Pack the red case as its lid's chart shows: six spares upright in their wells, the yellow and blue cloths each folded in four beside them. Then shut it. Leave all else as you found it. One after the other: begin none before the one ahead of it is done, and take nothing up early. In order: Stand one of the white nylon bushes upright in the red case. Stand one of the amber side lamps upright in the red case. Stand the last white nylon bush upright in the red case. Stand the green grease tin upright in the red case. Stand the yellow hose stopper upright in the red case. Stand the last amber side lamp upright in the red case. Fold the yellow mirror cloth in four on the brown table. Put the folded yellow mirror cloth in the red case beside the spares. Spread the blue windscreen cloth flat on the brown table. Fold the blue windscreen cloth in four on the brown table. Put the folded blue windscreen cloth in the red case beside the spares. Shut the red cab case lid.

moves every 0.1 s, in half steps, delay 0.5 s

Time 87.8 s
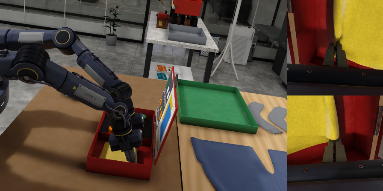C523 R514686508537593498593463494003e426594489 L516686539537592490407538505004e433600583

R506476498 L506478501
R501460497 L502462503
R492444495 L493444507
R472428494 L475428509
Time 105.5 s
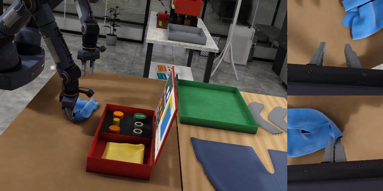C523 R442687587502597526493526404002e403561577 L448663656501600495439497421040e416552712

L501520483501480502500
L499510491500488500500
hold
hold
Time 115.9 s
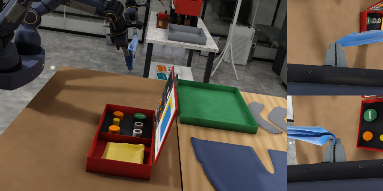C523 R496613609530584545508545411002e400552588 L503613709524584451479455413002e411557752

hold
hold
hold
hold
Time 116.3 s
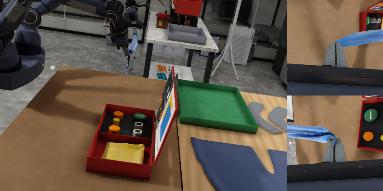C523 R496613609530584545508545411002e400551589 L503613708524584451479455413002e411557752

hold
hold
hold
hold
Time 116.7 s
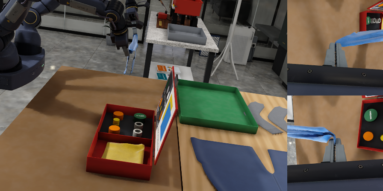C523 R496613609530584545508545411002e400551589 L503613708524584451479455413002e411557752

hold
hold
hold
hold
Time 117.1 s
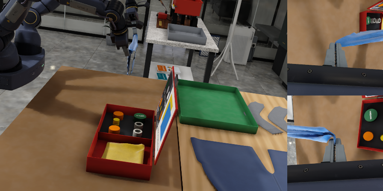C523 R496613609530584545508545411002e400551589 L503613708524584451479455413002e411557752

hold
hold
R476520499494502502500 L475520502506500501500
R452542503488504503500 L452542503513498501500
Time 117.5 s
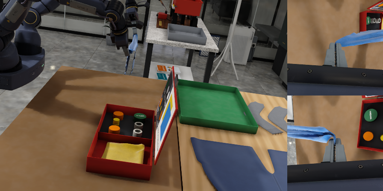C523 R496613609530584545508545411002e400551589 L503613708524584451479455413002e411557752

R434556505483504504500 L434556505517494501500
R425564506481506503500 L425564506518494502500
R422572505481506503500 L421572504520494501500
R423572507479506504500 L421572504520494501500
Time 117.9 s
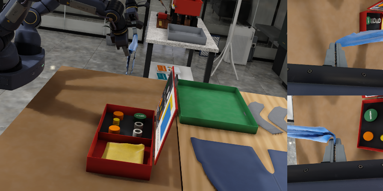C523 R496614609530584545508544411002e400551589 L503614708524584452479456413002e411557752

R422572505480506506500 L421570504521494503500
R422570505480506506500 L422570505521494503500
R422572505480506506500 L424572504521496503500
R427572505482506505500 L427572505518496502500
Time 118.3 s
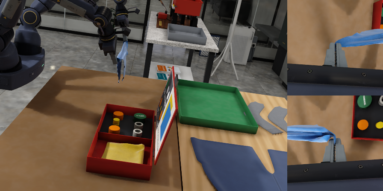C523 R482627611530590533504533406002e392545590 L489627709525590463483466407002e403551752

R428576504485504503500 L428576504516496502500
R431578504488502500500 L429578505512496500500
R432580506489502502500 L431578504510496501500
R434580505489504502500 L434580505510498501500
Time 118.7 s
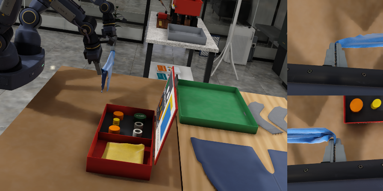C523 R466642612528594519499520402002e387541593 L473642710525594478487480403002e397545749

R435578502489504502500 L437580506510498501500
R435578502489502502500 L434580505510498501500
R435576502492502503500 L433576503509498503500
R435572502493502504500 L434570505508498505500
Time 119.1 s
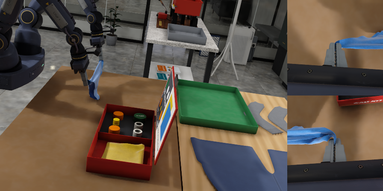C523 R451659613526596508496510401002e388540599 L458659711525596488490490401002e398543744

R440558503496502505500 L442558507505498504500
R453540502499500506500 L455540508502498503500
R472522501 L473520506
L489506502
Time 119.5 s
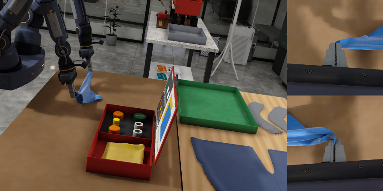C523 R437677614525597501494502400002e399544610 L444677712524597495491496400002e406545727

hold
R497498499
R497498499500500500538
R497490499
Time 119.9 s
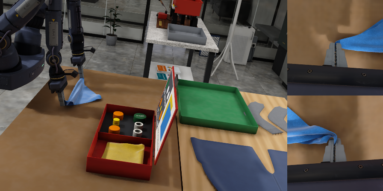C523 R426688615521598499493500400002e409552620 L433688713521598497493499400002e414553703

R497482499
R496478501
R496480501
R497480502
R496478501
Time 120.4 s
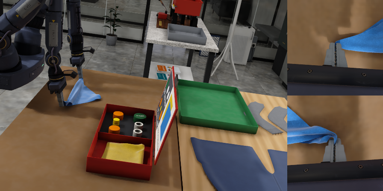C523 R426688615521598499494501400002e410553619 L433688713521598497493499400002e415554702

R497472499498492501500
R496466501497482502500
R497456502498472504500
R498450504498466504500
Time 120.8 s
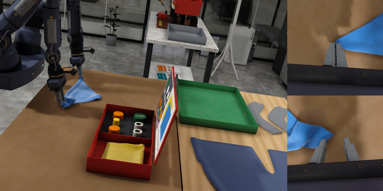C523 R426684615521598499494501400040e406549618 L433688713521598497493499400002e415554702

R505452508498464504500
R513460516496464505500
R524470522496464505500
R531480530496462505500
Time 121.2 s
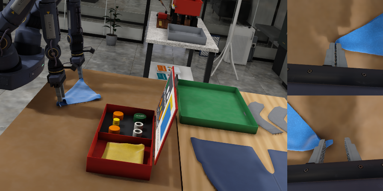C523 R425679615520598499500499400040e400544617 L433688713521598497493499400002e415554702

R537488535496462505500
R540492539498464504500
R542494539498464504500
R544492538498464504500
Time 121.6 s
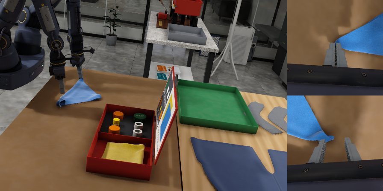C523 R426669617517599502526498403040e389538608 L433688713521598497493499400002e415554702

R541492538496462505500
R541494538496462505500
R541494538498464504500
R544492538498464504500
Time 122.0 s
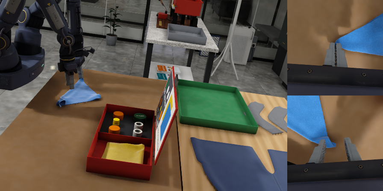C523 R434666624512599504552497414040e391540606 L433688713521598497493499400002e415554702

R543492536498464504500
R544492538498462504500
R541494538498464504500
R541494538496464505500
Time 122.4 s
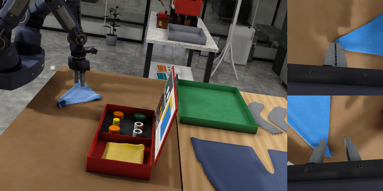C523 R444665632507600504573497432040e398544606 L433688713521598497493499400002e415554702

R543492536496462505500
R542492535498464504500
R534494530498470501500
R525496524498478501500
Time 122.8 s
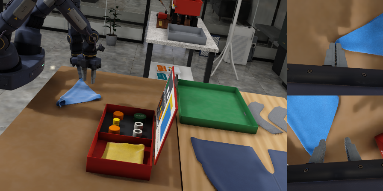C523 R454663640503600503589499455040e405549608 L433688713521598497493499400002e415554702

R513496513498488501500
hold
hold
hold
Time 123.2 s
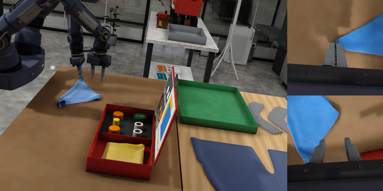C523 R463662647498600501598502480040e412555611 L433688713521598497493499400002e415554702

R498504501500490500496
R499510503500478500500
R499514503502470499500
R498514504502466499500
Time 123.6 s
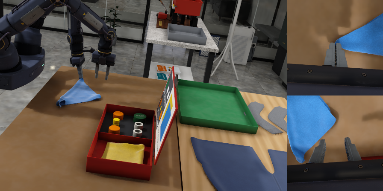C523 R467661651497600500600503491040e415558613 L433688713521598497493499400002e415554702

R497516507502464499500
R499516506499464498500
R499516503499466498500
R499514506500466500500
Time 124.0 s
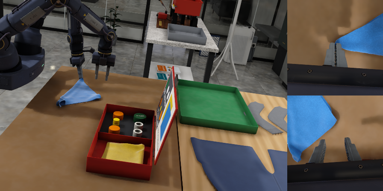C523 R467663651497600500600503501037e416559613 L433688713521598497493499400002e415554702

R499516506502464499500
R499516506502464499500
R498516504500466500500
R501516504500466500500
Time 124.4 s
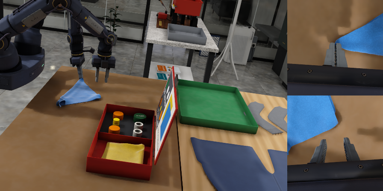C523 R467667652498600499596502528036e418562612 L433688713521598497493499400002e415554702

R499516506502464499500
R499514506501464497500
R498516504499464498500
R499516506500464500500
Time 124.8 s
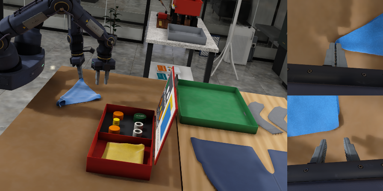C523 R467670653498600500586502552036e420565611 L433688713521598497493499400002e415554702

R499516506502464499500
R498516504502466499500
R498516504500466500500
R501516504500464500500
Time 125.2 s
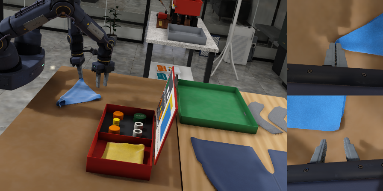C523 R467674654499600499569501572036e422568611 L433688713521598497493499400002e415554702

R499516506502464499500
R499516506502466499500
R498510504499472498500
R499508503499480498500
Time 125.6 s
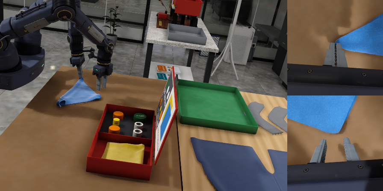C523 R467678655499600500547500588036e424571610 L433688713521598497493499400002e415554702

R497504502500488500500
hold
hold
R499518498502500499507
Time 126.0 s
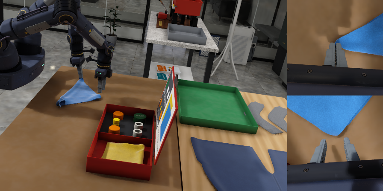C523 R468681656500600500524500597036e426575609 L433688713521598497493499400002e415554702

R499536498502498499500
R496542498
R497536499500498500500
R497524499
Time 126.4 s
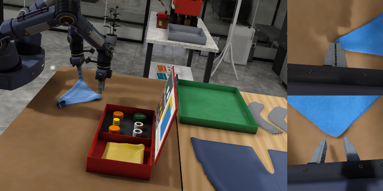C523 R467682657500600500516500599036e427576609 L433688713521598497493499400002e415554702

R497512499
hold
R498500501
hold
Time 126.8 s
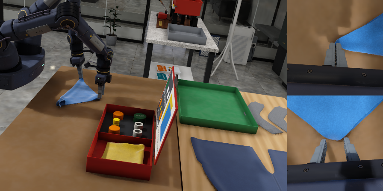C523 R467689656500600500515500599039e428580610 L433688713521598497493499400002e415554702

hold
R499498498500500500460
R499498498500500500460
R497498499500500500460
hold
R498498501499500498462
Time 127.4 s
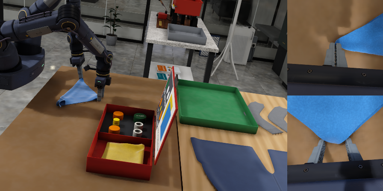C523 R467692656500600500515500599043e429582611 L433688713521598497493499400002e415554702

hold
R499500498500500500500
R499500498
hold
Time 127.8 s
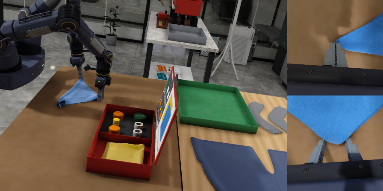C523 R467692656500600500515500599038e429582610 L433688713521598497493499400002e415554702

hold
hold
hold
hold
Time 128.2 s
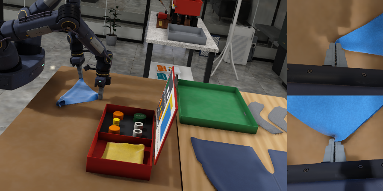C523 R467692656500600500515500599001e429582611 L433688713521598497493499400002e415554702

R503480498504508499500 L505476497502510496500
R509460496508518502500 L513452491501522494500
R512444492510524501500 L520438487500528493500
R514438493513528501500 L527434487499532491500
R518434488516530502500 L535432484501536490500
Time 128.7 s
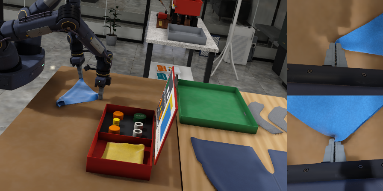C523 R467692656500600500515500599001e429582611 L433688713521598497493499400002e415554702

R519436485516530502500 L541434485501534490500
R520436482513532501500 L548436485500534488500
R520438482513530501500 L551440486500534488500
R519438478514530503500 L553442482500536488500
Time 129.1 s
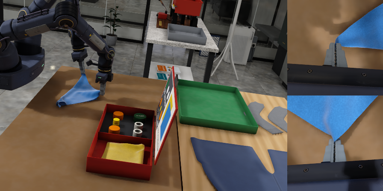C523 R470684655500600506528494596001e427579607 L436678711524597494477500403002e408546709

R521440474514530503500 L556444480500536488500
R521440474513530501500 L557446482500536488500
R520442472514530500500 L557446482499536491500
R521440474514530500500 L557446482499536491500
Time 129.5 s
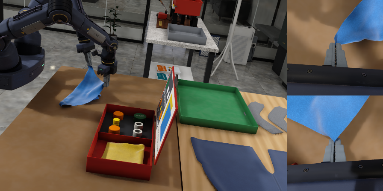C523 R474670652502599516549485586001e423572599 L446665708529595488453503412002e398541736

R522440471514530503500 L557446482500534488500
R521440474514528503500 L556448483500534488500
R520440472513530501500 L555446481500536488500e521528529
R521440474513530501500 L556446483500534488500
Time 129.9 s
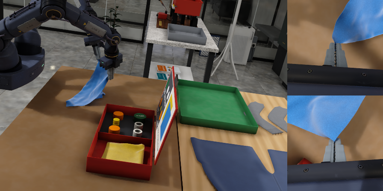C523 R479657647505597525567478571001e417568593 L458653704532592479432508427002e394543748

R520440472516530502500 L557446484501534490500
R522440471514530500500 L556448483501534490500
R522440471513530501500 L555446481500536488500
R522438471513530501500 L556446483500536488500
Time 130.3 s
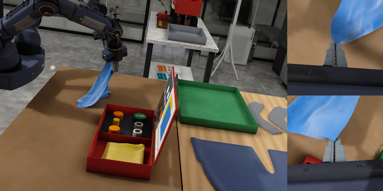C523 R484644641511594534581472552001e412564588 L471641700532590471416513447002e396547755

R522440471514530503500 L554448484500534488500
R522440471516530502500 L554448484500534488500
R522442471513528501500 L554446484501534490500
R516454477510522501500 L542456484500526493500
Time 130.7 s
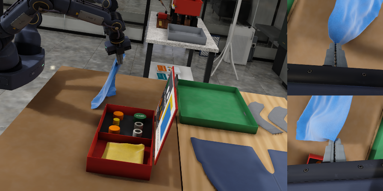C523 R489631635518590540590469529001e408560585 L483630697530588463407520470002e402553759

R512464485507518500500 L531466489500520493500
R505480492504510499500 L516482495499512496500
hold
hold
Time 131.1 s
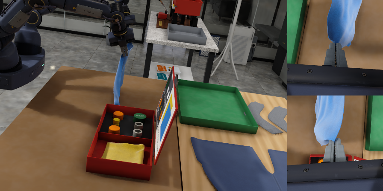C523 R494619629526586544595469505001e404558583 L496619693526585455404527495002e410561759

hold
hold
hold
hold
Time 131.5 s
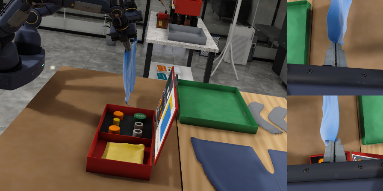C523 R497613626531584545595469494001e402556583 L502613691523584452405530507002e417565755

hold
hold
hold
hold
